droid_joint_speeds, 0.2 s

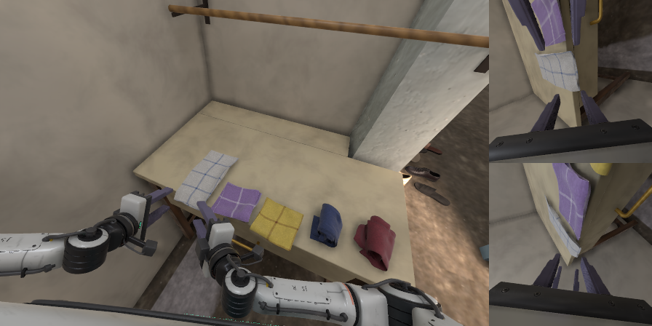R joints 26 10 -89 105 -32 -59 8, 382 166 840, 73 55 -40, -57 18 -80, 52. L joints 62 76 -116 132 -18 -54 4, 422 288 835, 78 -7 -63, -61 20 -77, 52. Torso joints 388. Base. Head 6 49. Camera 148 8 1355, 66 7 -75, 10 -100 0

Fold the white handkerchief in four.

[-0.16, -0.17, -0.19, -0.46, -0.83, 0.02, 0.22, 0.59, -0.63, -0.10, -0.09, -0.47, -1.76, -0.07, 1.26, 0.59, 0.003, 0.000, 0.000, 0.00, 0.00, 0.00]
